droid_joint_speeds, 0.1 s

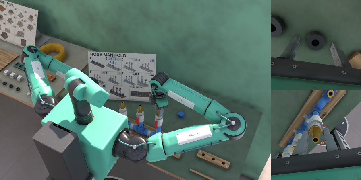R joints 114 55 -88 136 -65 95 -56, 362 -203 258, 0 0 -100, -67 -75 0, 34. L joints 103 55 -123 138 -102 70 -68, 374 232 29, -1 1 -100, 50 -87 -1, 72. Torso joints 546. Base. Camera -547 -645 1443, 59 37 -71, 49 -87 -5

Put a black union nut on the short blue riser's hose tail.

[0.08, -0.03, 0.08, -0.06, 0.13, 0.08, 0.00, 0.69, -0.10, -0.03, -0.03, -0.04, -0.12, -0.05, 0.03, 0.35, 0.002, 0.000, 0.000, 0.00]
